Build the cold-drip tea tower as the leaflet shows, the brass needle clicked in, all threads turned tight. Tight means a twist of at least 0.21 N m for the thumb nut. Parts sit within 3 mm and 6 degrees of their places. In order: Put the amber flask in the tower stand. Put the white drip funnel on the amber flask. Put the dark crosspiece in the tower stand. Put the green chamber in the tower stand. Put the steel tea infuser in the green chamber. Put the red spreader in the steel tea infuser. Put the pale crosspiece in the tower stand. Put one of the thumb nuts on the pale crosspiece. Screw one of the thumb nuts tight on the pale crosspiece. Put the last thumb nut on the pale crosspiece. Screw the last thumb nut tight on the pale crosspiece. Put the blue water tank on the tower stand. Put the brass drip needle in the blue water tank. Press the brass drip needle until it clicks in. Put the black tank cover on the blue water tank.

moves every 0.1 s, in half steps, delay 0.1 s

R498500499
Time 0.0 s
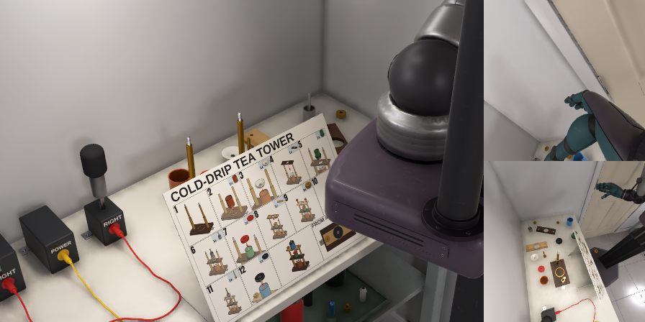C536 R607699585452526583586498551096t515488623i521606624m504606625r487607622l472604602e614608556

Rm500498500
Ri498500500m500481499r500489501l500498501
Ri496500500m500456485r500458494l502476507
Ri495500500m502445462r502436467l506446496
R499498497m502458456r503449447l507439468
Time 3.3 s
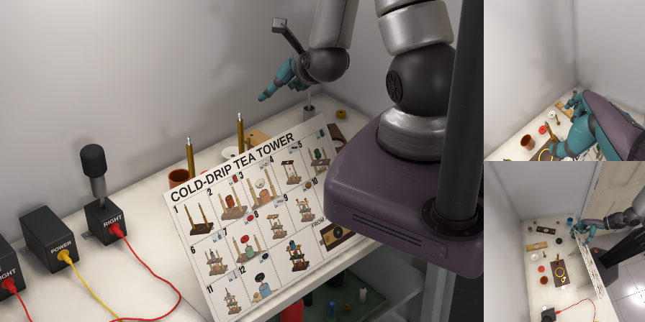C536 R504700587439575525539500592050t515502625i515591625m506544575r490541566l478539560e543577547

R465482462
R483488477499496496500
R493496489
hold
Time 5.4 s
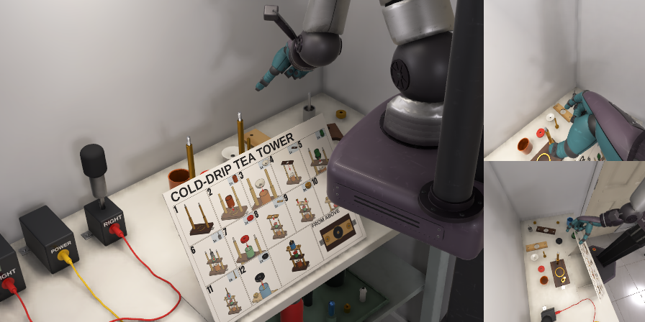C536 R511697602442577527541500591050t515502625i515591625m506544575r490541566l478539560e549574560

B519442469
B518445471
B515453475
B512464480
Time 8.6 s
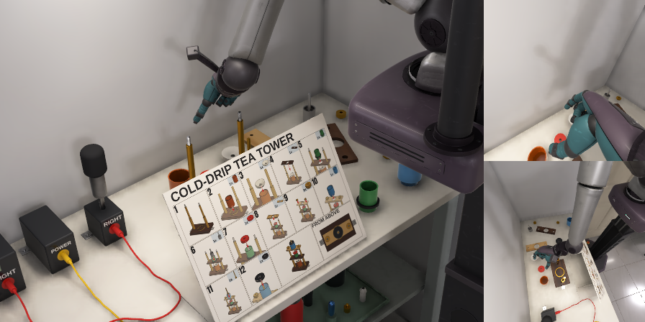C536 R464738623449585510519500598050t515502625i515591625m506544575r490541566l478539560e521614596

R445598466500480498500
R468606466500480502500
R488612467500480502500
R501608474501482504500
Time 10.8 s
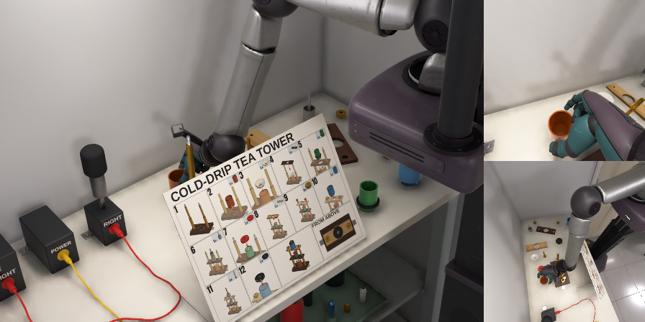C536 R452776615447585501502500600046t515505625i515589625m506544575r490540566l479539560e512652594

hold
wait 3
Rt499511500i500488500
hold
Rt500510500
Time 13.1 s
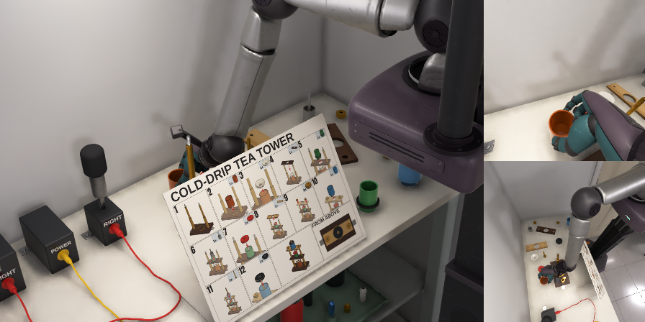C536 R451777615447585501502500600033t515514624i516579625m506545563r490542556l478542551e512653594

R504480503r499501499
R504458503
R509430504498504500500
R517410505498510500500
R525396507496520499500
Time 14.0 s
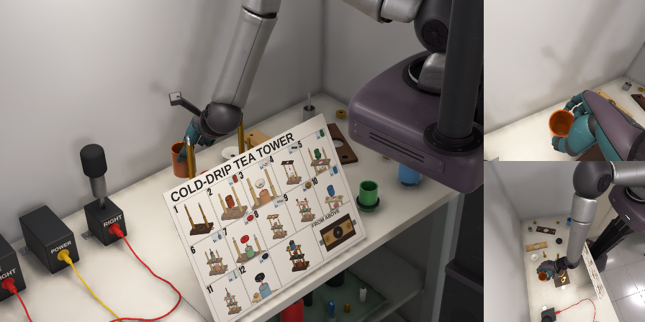C536 R456754616448585507518503598033t515514624i516579625m506545563r490543556l478542551e514628594

R513418476497552495500
R510428467497552495500
R511434463497554495500
R518442459496554497500
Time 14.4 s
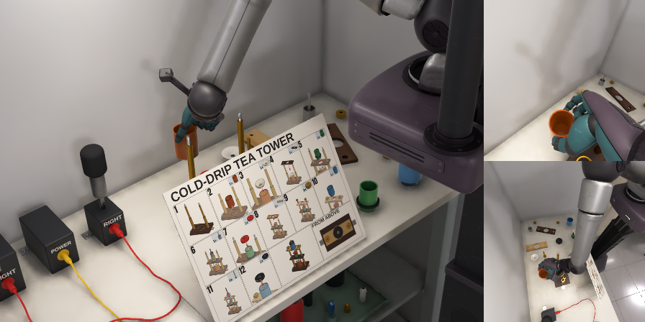C536 R458741613454586519544504589033t515514624i516579625m506545563r490543556l478542551e513620590

R526446456498554498500
R535450455498552498500
R540452457498552498500
R544456457498552500500
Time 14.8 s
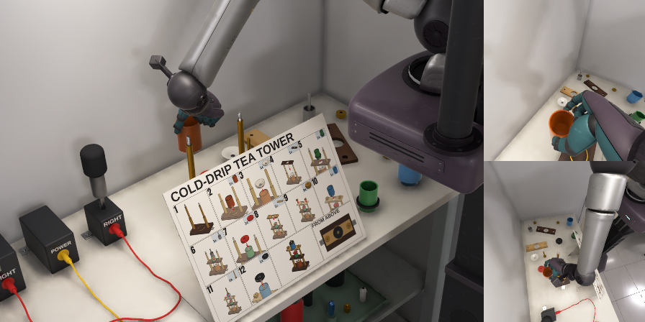C536 R462732607462587531568504573033t515514624i516579625m506545563r490543556l478542551e513616587

R547462456498554500500t502518498i501481497r500501500
R548466458498554500500
R550474458498552500500e502500502
R549488464498550500500
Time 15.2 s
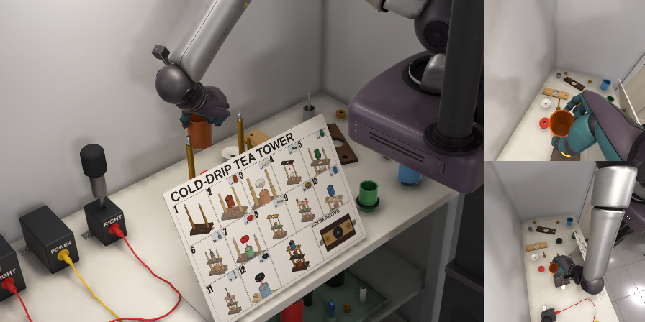C536 R469727600472588540586505550033t515514625i515579625m506545563r490543556l478542551e513615586

R546506470500546498500
R540528479500540498500
R533548486502534498500
R523576494504526499500
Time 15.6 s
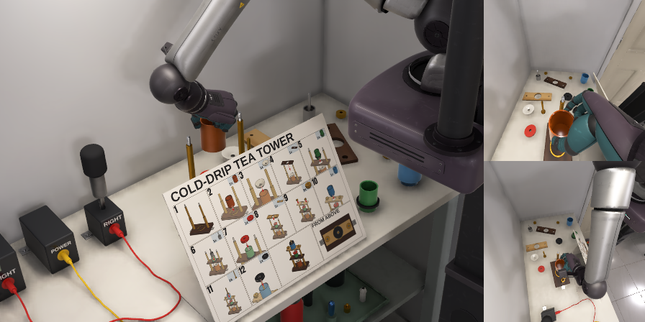C536 R476728596484588545596504527033t516514625i515579625m506545563r490543556l478542551e512619587

R512600500504520499500
R502622500507514497500
R492634499509508498500
R488634498
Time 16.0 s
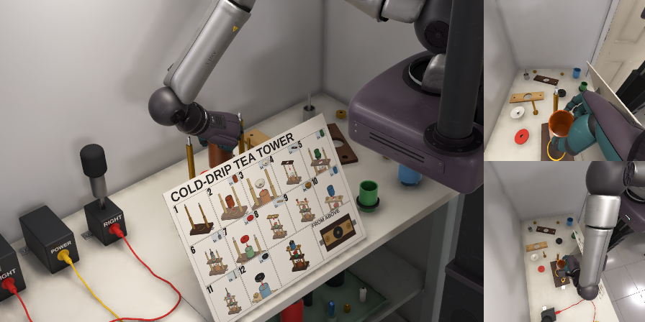C536 R478744596490587549599502516033t516514625i515579625m506545563r490543556l478542551e506635585

R488624500506500499500
R492598501
R498574502
R500546500t500518497
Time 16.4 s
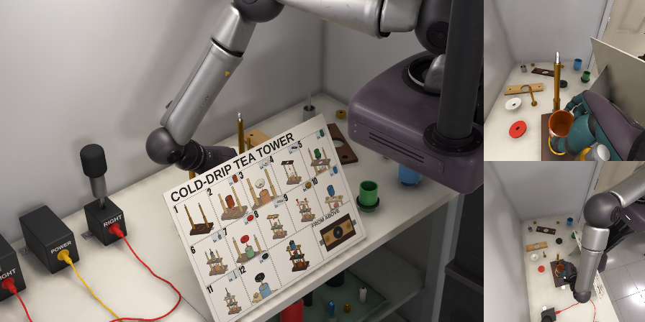C536 R476763596492585552599500516033t516514625i515579625m506545563r490543556l478542551e503652580

R502528500500500500500
R502514500
hold
R502502498
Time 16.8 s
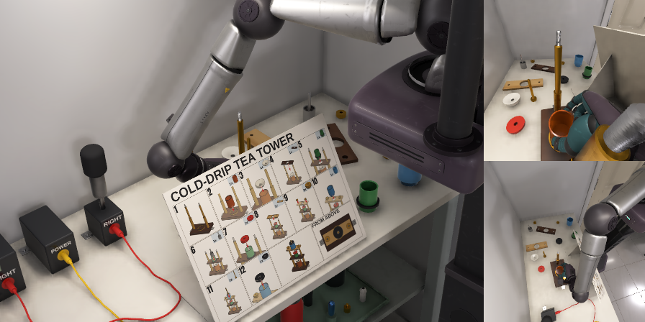C536 R476768596492585552599500516033t515514625i515579625m506545563r490543556l478542551e503656578

R502500498
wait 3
R504500499
R505504497
R505508497
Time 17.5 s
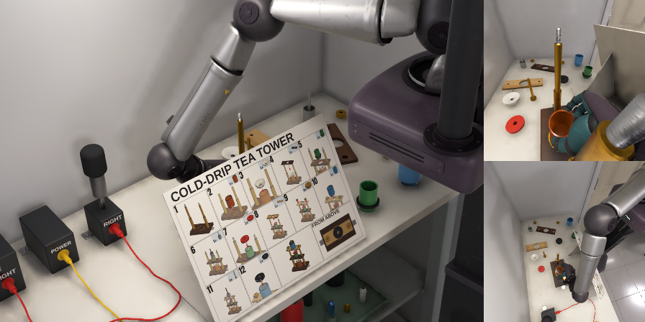C536 R476768596492585552599500516033t515514625i515579625m506545563r490543556l478542551e503656578

R502510498
R502512498
R502512498
R502512498
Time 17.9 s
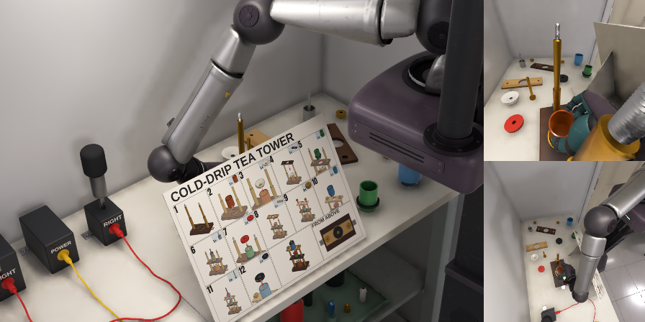C536 R476770596492585552599500516033t515514625i515579625m506545563r490543556l478542551e503658578

R502510500
R502508500
R502506500
hold
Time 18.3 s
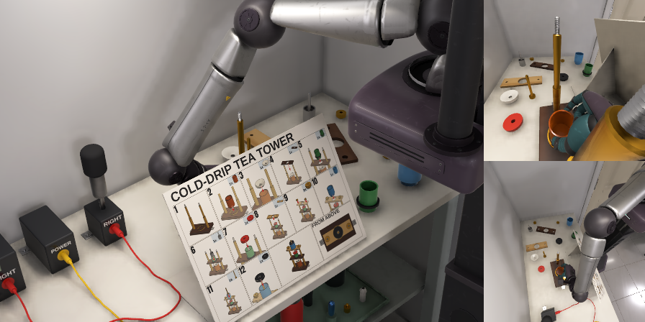C536 R476772596491585552599501516033t515514625i515579625m506545563r490543556l478542551e503659577

R502498500500500500500
hold
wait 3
Rt499518497
Rt500513498i502487498
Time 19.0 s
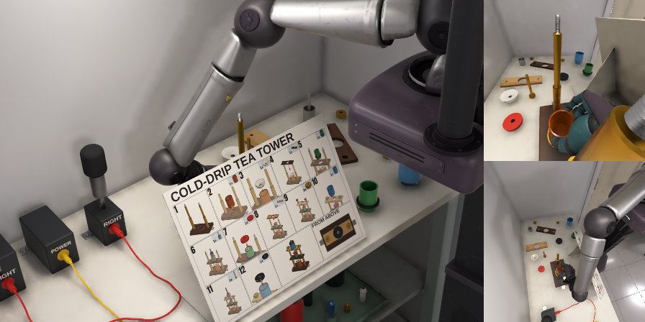C536 R476772596491585552599501516033t515514625i515579625m506545563r490543556l478542551e503659578

Rt500504500i501496500
Rt501499500i500501500
Rt500496500i499503500
Rt500495500i499505500m500500501
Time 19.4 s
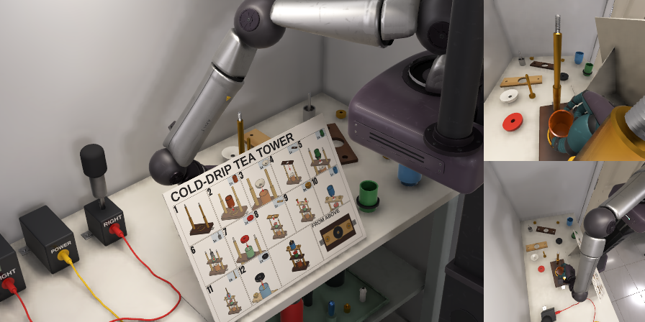C536 R476772596491585552599501516036t515512625i515581625m506545563r490543556l478542551e503659578

Rt500491500i500509500m500499505r500500503l500500503
Rt500491499i500506500m500498507r500498506l500499503
Rt501492499i501503500m500498508r500496505l501498506
Rt500494499m500500506r500498505l501499503
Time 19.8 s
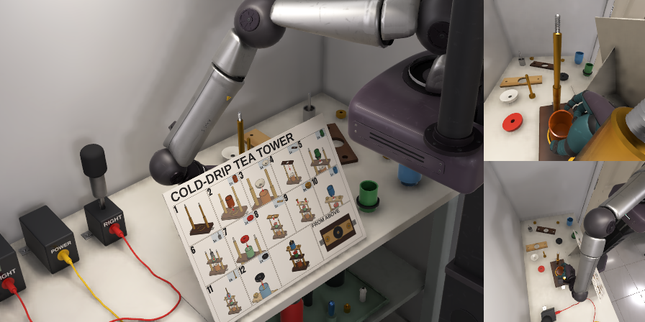C536 R476772596491585552599501516045t515506625i515588626m506543569r490541561l478541555e503659578

Rm500501504r500501503
R498492498r500501503l500500502
R500478498t499497499m500500502r500500502
R500458498t499498499m500500501
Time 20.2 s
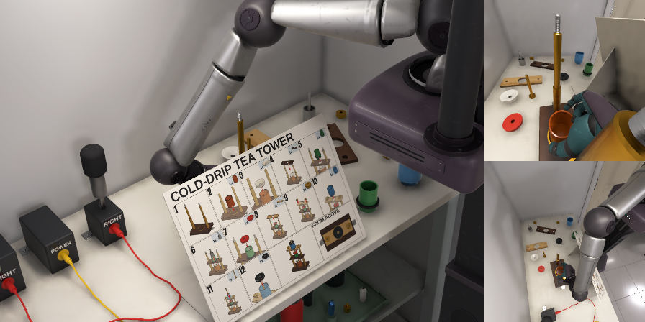C536 R476771596491585551599501516048t516503624i515588626m506544574r490541565l478540558e503658578

R504432499r500499501l500500501
R508410499t499500500
R514386501498502500500t499500500r500500501
R520372502496502497500t499501500l501499501
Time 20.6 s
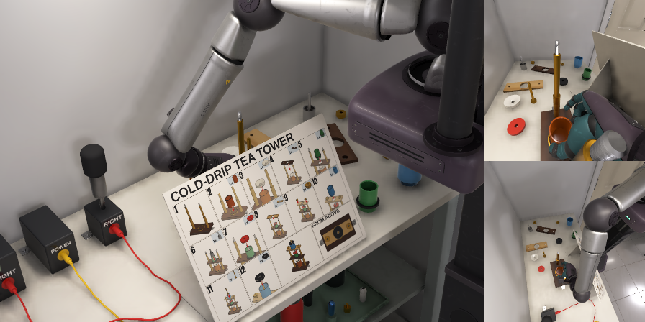C536 R476759595491585551599501516048t515503624i515588626m506544574r490540566l478540559e504647581

R524360504494502497500t500502501
R528358505492500497500t501502501
R534364504492494497500
R542378506495488495500
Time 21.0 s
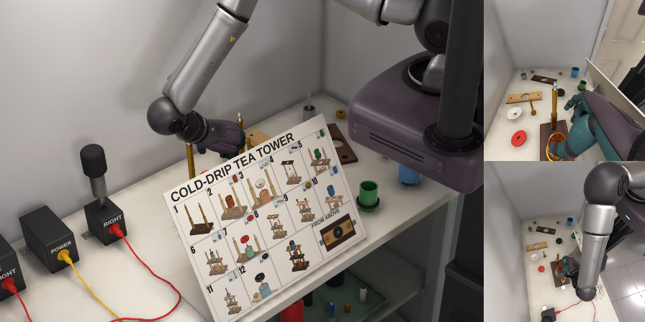C536 R480738596492587548599500516046t515505625i515588626m506544574r490540566l479539560e509627587

R545402512496482497500
R546426525498476498500
R541450540500470498500
R535468555500464500500
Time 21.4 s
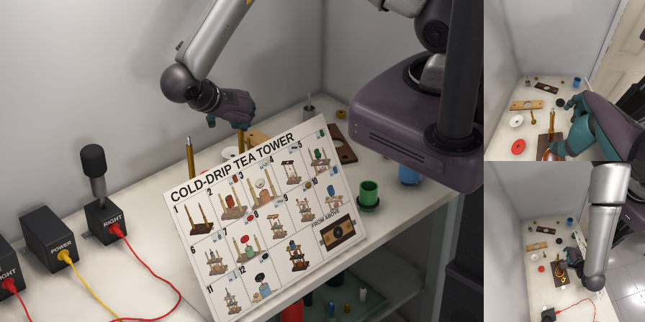C536 R486724599487588546596499528046t515505625i515588626m506544574r490540566l479539560e516613590

R526486572502458500500
R517500584502454500500
R512514592502452502500
R509524595502450502500
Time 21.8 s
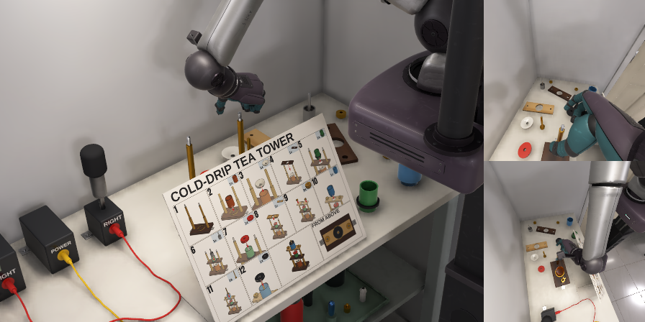C536 R489723611477588542587499550046t515505625i515588626m506544574r490540566l479539560e523607594

R507536593502450502500
R506546591502448502500
R507556587501448504500
R505562584501448504500
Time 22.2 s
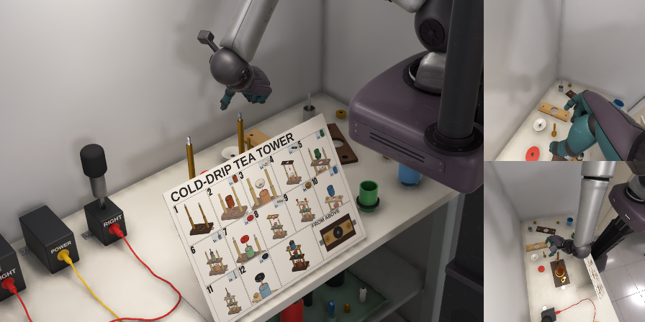C536 R489730626465587534570500572046t515505625i515588626m506544574r490540566l479539560e527609599

R506568580503448505500
R504572580503450505500
R504574578501448504500
R504576578501450504500
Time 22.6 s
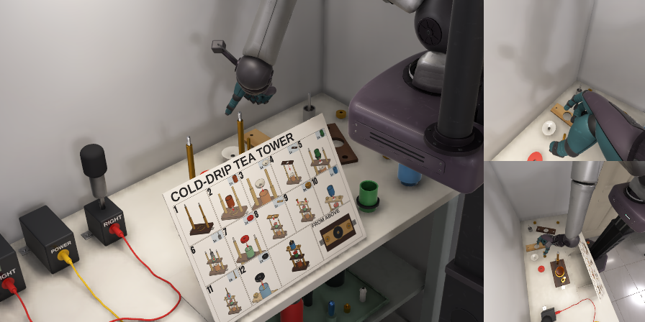C536 R488741638455586524547500588046t515505625i515588626m506544574r490540566l479539560e530616606

R504580576501448504500
R503582574501448504500
R504584570501448506500
R504588566501450506500
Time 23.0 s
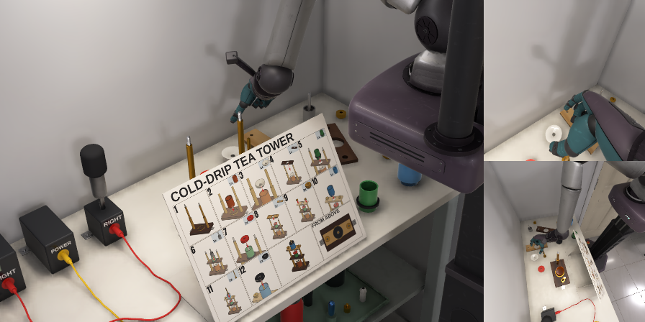C536 R488754649448585511521500598046t515505625i515588626m506544574r490540566l479539560e536627615

R506590554501452506500
R509592540501456504500
R508594522499460504500
R505592507499466504500
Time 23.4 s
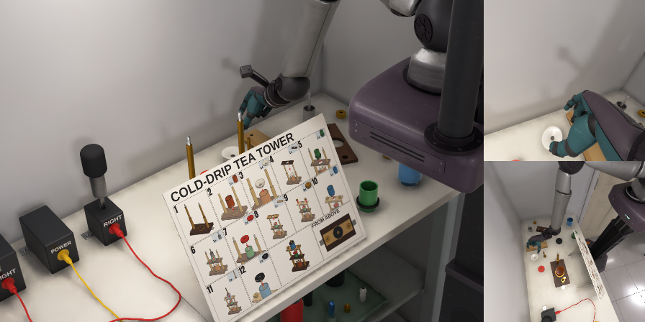C536 R489768656445584497495501600046t515505625i515588626m506544574r490540566l479539560e547643622

R500584498501476504500
R495568495
R495544495502494502500
R496522497
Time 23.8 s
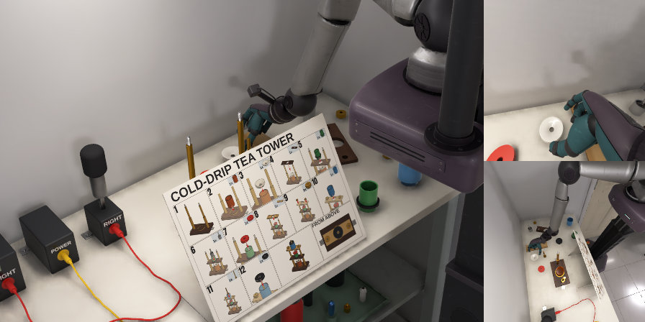C536 R488780656445583491485500599046t515505625i515588626m506544574r490540566l479539560e552656624

hold
hold
hold
hold
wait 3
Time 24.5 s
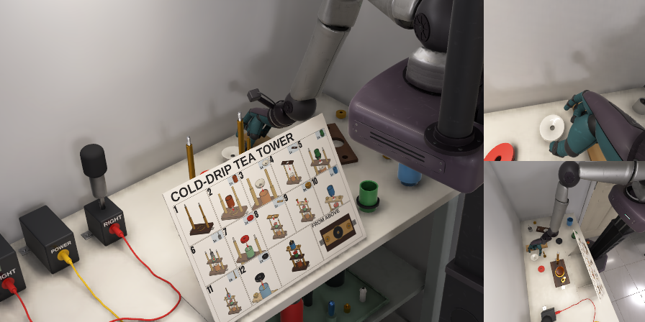C536 R488781656445583491485500599046t515505625i515588626m506544574r490540566l479539560e552658623

R501498496
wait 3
R500500498t500498500i500502500
R494508497
R487518494
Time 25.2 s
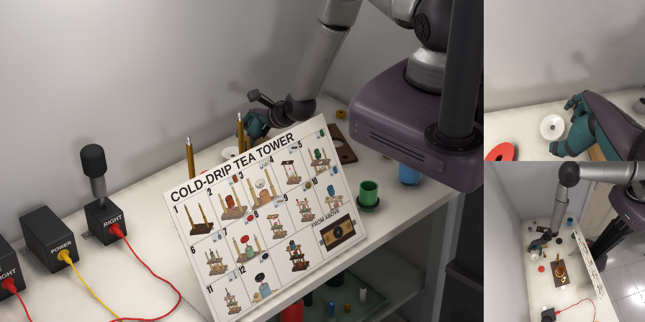C536 R488781655445583491485500599048t515504625i515589626m506544574r490540566l479539560e552658623

R477528492
R473534493
R475532493
R483528495500500500500
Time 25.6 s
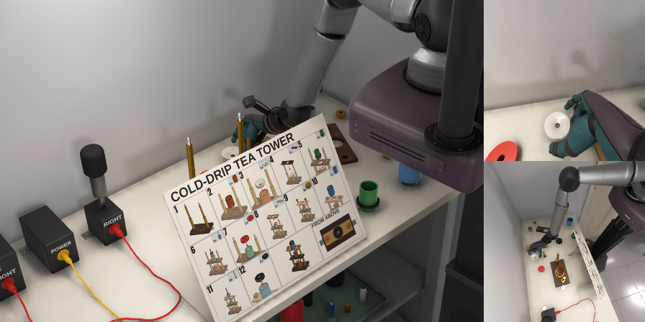C536 R484786654445583491485500599048t515504625i515590626m506544574r490540566l479539560e549663621

R489518496
hold
hold
hold
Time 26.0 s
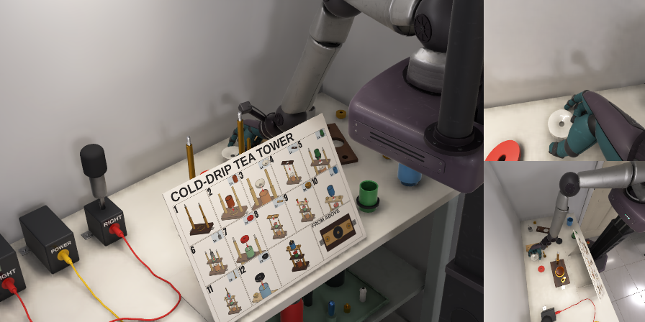C536 R482789654445583491484500599048t515504625i515590626m506544574r490540566l479539560e548666620

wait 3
Rt500509500i500489500
hold
Rt500509500i500490500
Rt500501500
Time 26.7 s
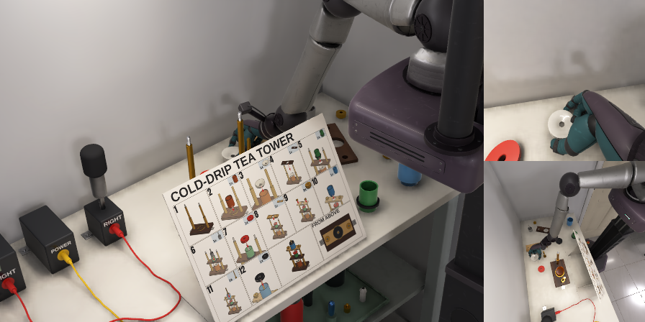C536 R482789654445583491484500599036t515511625i515580626m506544574r490540566l479539560e548666620

Ri500496500r500500499
Rt500505499i501492499m500500497r500500497l500500498
Rt500510499i501490499
Rm500500497r500500497l501500497
Rt501514499i501488499m500500497r500500497
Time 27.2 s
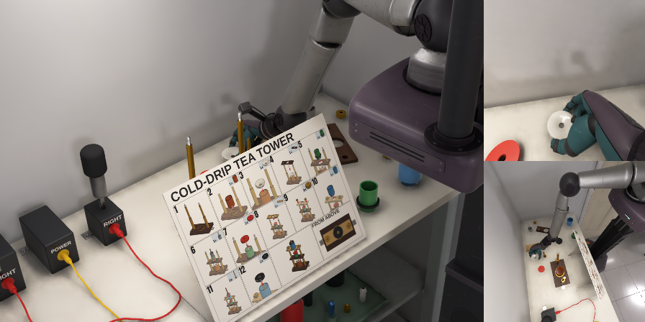C536 R482789654445583491484500599035t515511625i515578626m506544572r490540564l479539558e548666620

Ri501488498m500500497l501501497
Rm500500497r500500497
Rm500500497l500500498
Rm500500497r500501497l500500498
hold
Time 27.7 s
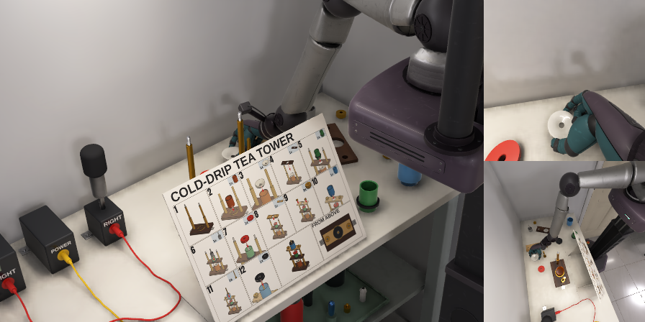C536 R482789654445583491484500599034t515511625i515577625m506544566r490541559l479540553e548666620

Rm500500497r500501497l500501498
R500490500
R500472500
R498446500500502500500m500501499r499501499l500501499
R494422497498506498500
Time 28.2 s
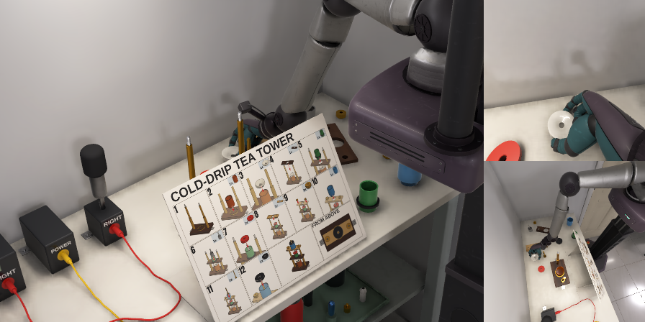C536 R482787654445583491484500599034t515511625i515577625m506544564r490541557l479541552e548663621

R487398492498516498500
R482380478497528495500r500502499
R478370465497538495500
R478368451497546495500
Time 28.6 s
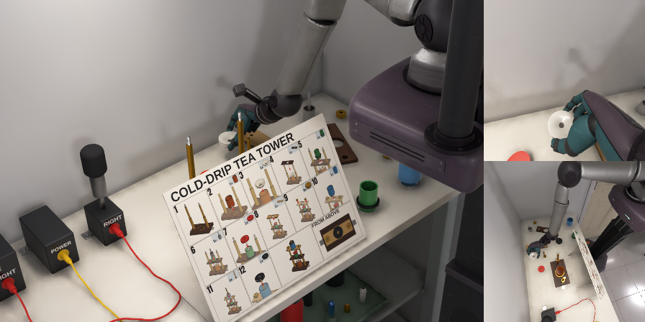C536 R480771653445583495494502600035t515511625i515577625m506545563r490543556l478541551e540644619

R480372443497550495500
R481378438497552495500
R482386432497554495500e434388415
R481394427497554495500e446404417
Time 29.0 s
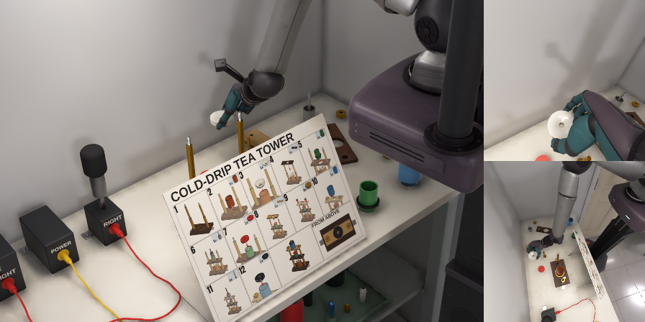C536 R477752645447585508520503598035t515511625i515577625m506545563r490543556l478541551e528623607

R482402421497554495500e457418423
R480408419497552495500e466432431
R483414418497552495500
R483420416497552495500
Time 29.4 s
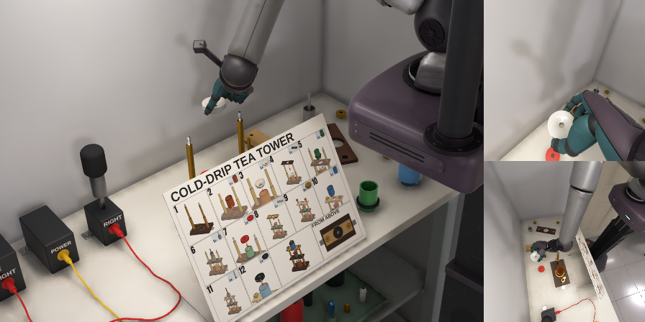C536 R474736634453586522548504588035t515511625i515577625m506545563r490543556l478541551e522611596

R486430412498554498500
R488438408498554498500
R493450405498554498500
R497462404498554500500
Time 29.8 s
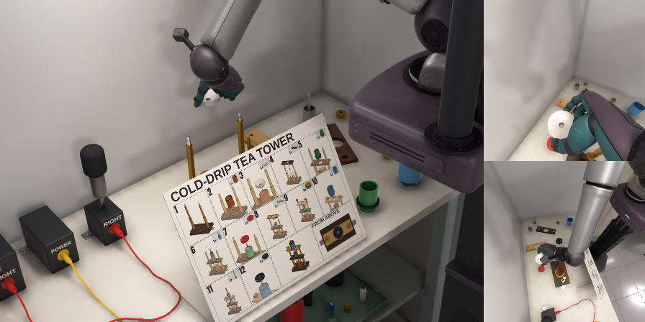C536 R471725621462586533571503571035t515511625i515577625m506545563r490543556l478541551e519606588

R504474403498554500500
R507488404500552500500
R515500409500550500500
R519514420502548500500
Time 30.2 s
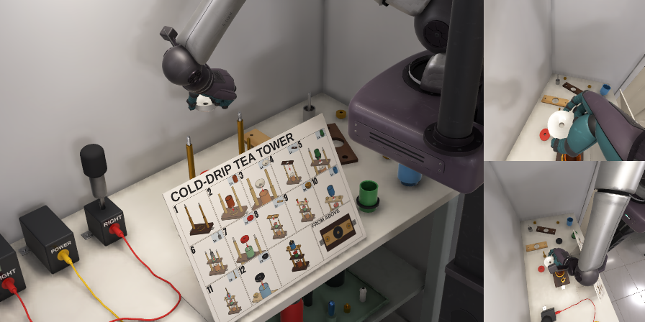C536 R472721606474587542588504548035t515511625i515577625m506545563r490543556l478541551e514609583

R524528437502544500500
R529544454504540501500
R527564472504532501500
R523586486504526499500
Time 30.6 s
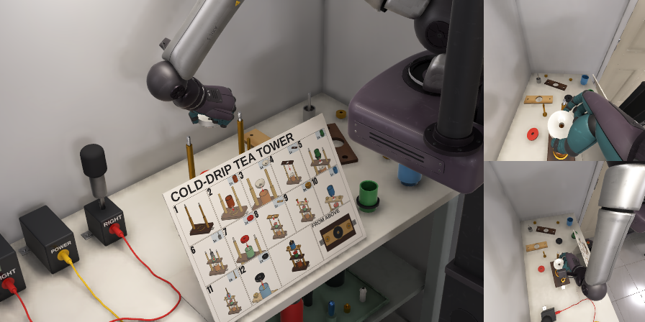C536 R476726597484586549597503525035t515511625i515577625m506545563r490543556l478541551e509616581

R513610494506518499500t502513499
R503628494506512499500
R497634495506504499500
R492630497506500499500
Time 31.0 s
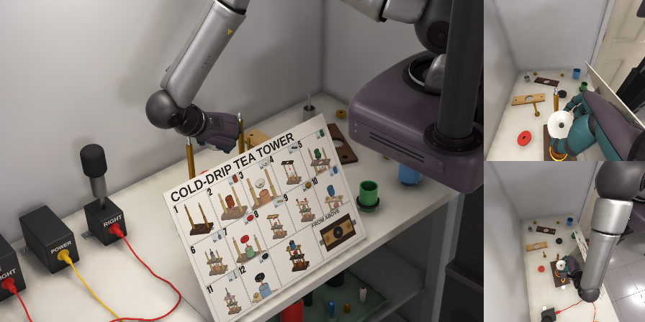C536 R477743596490584553599502515035t516511625i515577625m506545563r490543556l478541551e503633579

R494610499
R496586499
R500560500
R500538498500500500500
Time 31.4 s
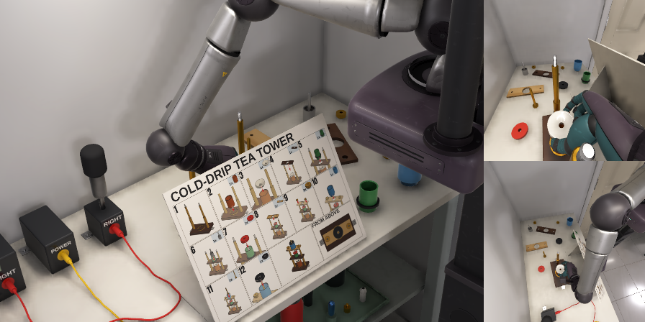C536 R476761596491583555599501515035t516511625i515577625m506545563r490543556l478541551e501648575

R502522498
hold
hold
hold
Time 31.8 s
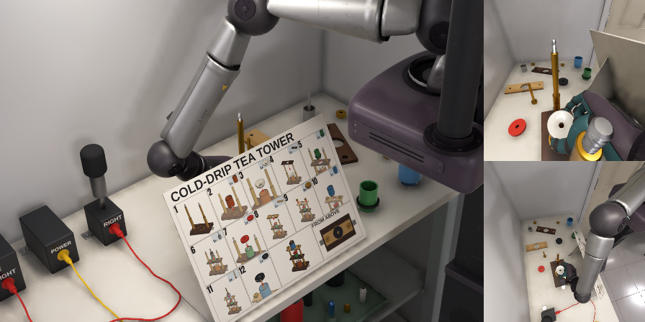C536 R476765595491583555599500515035t516511625i515577625m506545563r490543556l478541551e501651574

hold
hold
R502498500
hold
hold
hold
hold
R504498501
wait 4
R504504501
R506508501
R506512501502498500500
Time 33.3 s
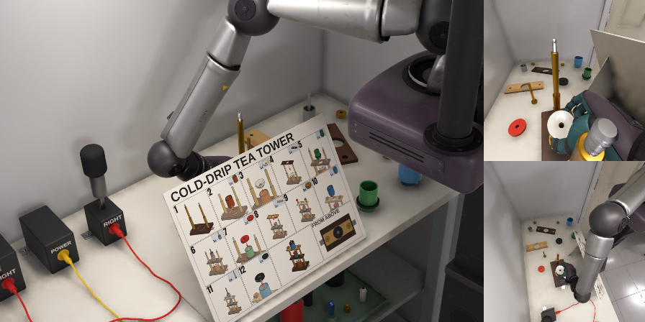C536 R476765596491583555599501515035t516511625i515577625m506545563r490543556l478541551e501651575

R506512501
R504512499t500513499
R504512501500500500500
R502512500
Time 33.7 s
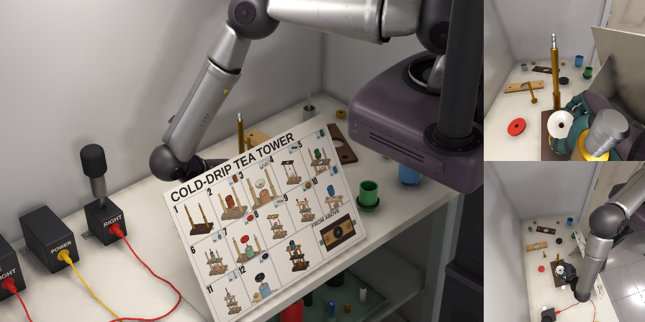C536 R476767596491583555599500516035t516511625i515577625m506545563r490543556l478541551e501653574

R502510500
R502508500
hold
hold
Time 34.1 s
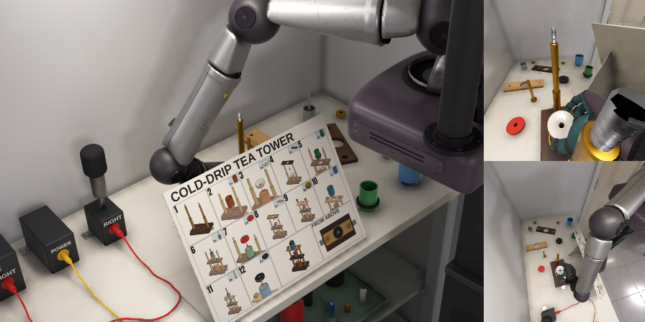C536 R476769596491583555599500516035t516511625i515577625m506545563r490543556l478541551e501655574

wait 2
Rt500508499i500493499
Rt500501500i500499500
Rt500498500i500502500
Rt500496500i500504500
Rt500492500i500510500m500500502r500499501l500499501
Rt499489500i500514500m500499505r500499502l501498503
Rt499494500i500510500m500500506r500498506l501498506
